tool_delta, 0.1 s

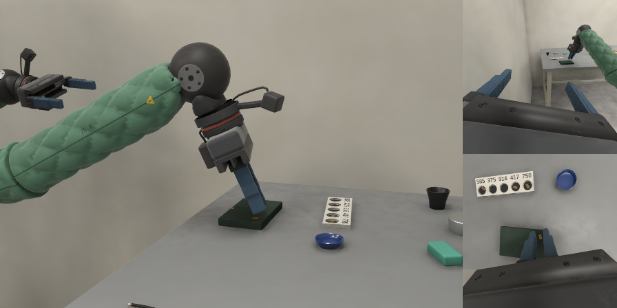R 32 234 742, 38 93 -1, -8 2 -100, 14. L -367 105 1205, 92 7 -40, -40 26 -88, 110. Camera 1093, -1 21 98, 100 3 0

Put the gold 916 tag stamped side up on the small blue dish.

R498500505 L500500500500500500500
